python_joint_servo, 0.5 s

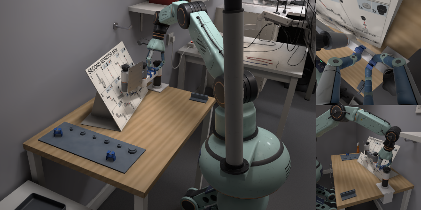R joints 42 47 58 22 83 41, 464 -339 924, -1 36 -93, 2 -93 -36, 32, tips 0 -28 146, 20 11 144, -19 11 144. Torso joints 225. Base. Camera -214 1012 1529, 37 -79 -48, -89 -45 5
arm.servo_j([0.732, 0.819, 1.015, 0.384, 1.457, 0.714])
arm.gripper.move(0.032)
arm.move_thumb(0.000, -0.028, 0.146)
arm.move_index(0.020, 0.011, 0.144)
arm.move_middle(-0.019, 0.011, 0.144)
torso.move(0.225)
base.move(0.000, 0.000, 0.000)

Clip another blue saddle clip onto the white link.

arm.servo_j([0.728, 0.791, 1.009, 0.381, 1.488, 0.723])
arm.gripper.move(0.038)
arm.move_thumb(0.000, -0.029, 0.146)
arm.move_index(0.021, 0.015, 0.145)
arm.move_middle(-0.021, 0.015, 0.145)
